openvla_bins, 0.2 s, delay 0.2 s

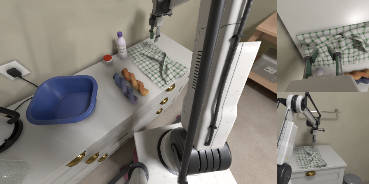R 113 -387 773, 0 52 85, 55 71 -43, 35. Camera 1386, 0 -52 -86

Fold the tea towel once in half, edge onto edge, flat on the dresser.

122 133 137 122 114 115 72
